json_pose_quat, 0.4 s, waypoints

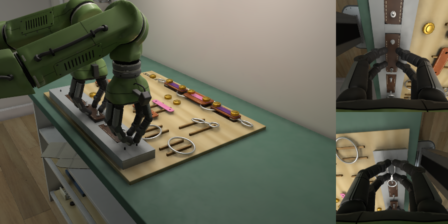R 310 -217 68, 0 0 -100, -100 4 0, 1, tips 19 -8 146, 18 8 146, -18 8 146, -18 -11 147. L 313 -3 57, 0 0 -100, 100 0 0, 16, tips 18 15 146, 18 -17 147, -18 -17 146, -18 18 146. Base. Camera -7 -791 442, 54 72 -43, 81 -59 2
{"right": {"position": [0.310, -0.217, 0.068], "rotation": [0.001, 0.693, -0.721, 0.001], "gripper": 0.001, "thumb": [0.019, -0.008, 0.146], "index": [0.018, 0.008, 0.146], "middle": [-0.018, 0.008, 0.146], "ring": [-0.018, -0.011, 0.147]}, "left": {"position": [0.313, -0.003, 0.057], "rotation": [0.001, -0.707, -0.708, 0.001], "gripper": 0.016, "thumb": [0.018, 0.015, 0.146], "index": [0.018, -0.017, 0.147], "middle": [-0.018, -0.017, 0.146], "ring": [-0.018, 0.018, 0.146]}, "base": [0.000, 0.000, 0.000]}

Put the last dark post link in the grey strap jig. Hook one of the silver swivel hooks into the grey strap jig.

{"right": {"position": [0.310, -0.217, 0.058], "rotation": [0.001, 0.690, -0.724, 0.000], "gripper": 0.000, "thumb": [0.019, -0.001, 0.143], "index": [0.018, -0.003, 0.141], "middle": [-0.018, -0.003, 0.141], "ring": [-0.018, 0.002, 0.141]}, "left": {"position": [0.313, -0.003, 0.053], "gripper": 0.001, "thumb": [0.018, 0.006, 0.142], "index": [0.018, -0.002, 0.141], "middle": [-0.018, -0.006, 0.141], "ring": [-0.018, 0.005, 0.141]}}
